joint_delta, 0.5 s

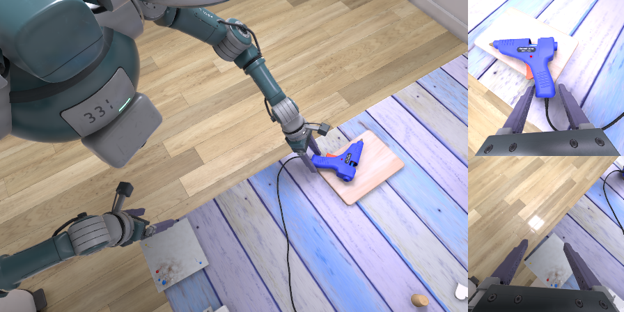R joints 33 50 -69 123 -117 66 -46, 209 -75 132, -7 43 -90, 94 32 8, 75. L joints 23 43 -46 63 -150 34 48, 419 369 29, 53 14 -84, 35 -94 6, 52. Torso joints 643. Camera 503 -77 865, -31 32 -90, 76 65 -3

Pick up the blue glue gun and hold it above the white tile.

L499503501506501504501478
